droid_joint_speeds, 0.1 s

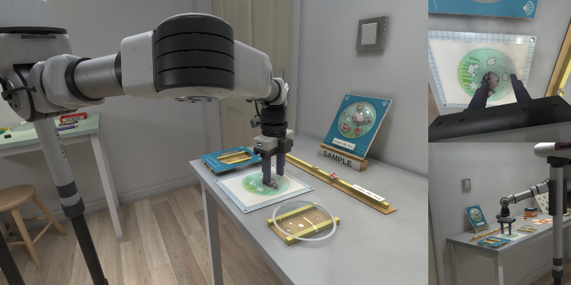R joints 36 97 -105 104 -87 73 -61, 722 120 25, 0 1 -100, 79 61 0, 46. Torso joints 655. Base. Camera 564 -495 357, 0 94 -34, 100 -3 -8

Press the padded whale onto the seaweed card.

[-0.08, 0.05, 0.12, -0.34, 0.19, 0.16, -0.46, 0.61, 0.000, 0.000, 0.000, 0.00]
